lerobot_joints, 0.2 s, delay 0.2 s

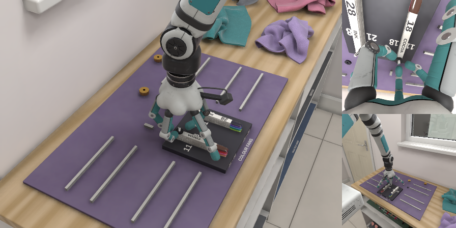R joints -5 48 107 0 25 -40, 555 48 44, 0 0 -100, 70 71 0, 27, tips 0 -22 132, 112 -36 130, 13 18 133, -13 17 132, -112 -37 130. Torso joints 753. Base. Camera 301 686 713, 30 -68 -67, -92 -40 1
{"j1.pos": -5.5, "j2.pos": 48.2, "j3.pos": 106.8, "j4.pos": 0.1, "j5.pos": 24.9, "j6.pos": -40.2, "grip.pos": 17, "thumb_x.pos": 0.0, "thumb_y.pos": -21.7, "thumb_z.pos": 132.3, "index_x.pos": 111.7, "index_y.pos": -36.5, "index_z.pos": 129.9, "middle_x.pos": 13.2, "middle_y.pos": 17.6, "middle_z.pos": 132.5, "ring_x.pos": -12.7, "ring_y.pos": 17.2, "ring_z.pos": 132.4, "little_x.pos": -112.3, "little_y.pos": -36.7, "little_z.pos": 129.5, "t1.pos": 753.0, "forward.pos": 0.0, "left.pos": 0.0, "turn_left.pos": 0.0}

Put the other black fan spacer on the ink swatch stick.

{"j1.pos": -5.5, "j2.pos": 47.7, "j3.pos": 106.9, "j4.pos": -0.1, "j5.pos": 25.4, "j6.pos": -42.6, "grip.pos": 17, "thumb_x.pos": 0.0, "thumb_y.pos": -21.5, "thumb_z.pos": 132.3, "index_x.pos": 112.2, "index_y.pos": -36.8, "index_z.pos": 129.4, "middle_x.pos": 13.2, "middle_y.pos": 17.9, "middle_z.pos": 132.5, "ring_x.pos": -12.3, "ring_y.pos": 17.1, "ring_z.pos": 132.4, "little_x.pos": -112.9, "little_y.pos": -36.6, "little_z.pos": 129.0, "t1.pos": 753.0, "forward.pos": 0.0, "left.pos": 0.0, "turn_left.pos": 0.0}
